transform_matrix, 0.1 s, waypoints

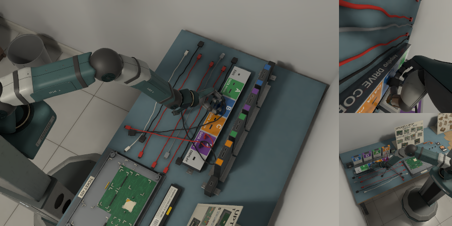R 465 -593 48, -9 -86 -51, 99 -4 -10, 9, tips 15 30 107, 20 62 110, 6 45 62. Base. Camera -230 -755 1431, 39 23 -89, 38 -92 -7
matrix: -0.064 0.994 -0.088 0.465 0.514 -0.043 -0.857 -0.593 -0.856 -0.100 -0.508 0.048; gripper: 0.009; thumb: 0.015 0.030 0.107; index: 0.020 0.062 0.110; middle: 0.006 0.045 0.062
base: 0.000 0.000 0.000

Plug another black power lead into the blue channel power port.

matrix: -0.069 0.994 -0.087 0.465 0.512 -0.040 -0.858 -0.592 -0.856 -0.104 -0.506 0.050; gripper: 0.000; thumb: 0.016 0.042 0.102; index: 0.021 0.048 0.102; middle: 0.007 0.045 0.062
base: 0.001 0.000 0.000
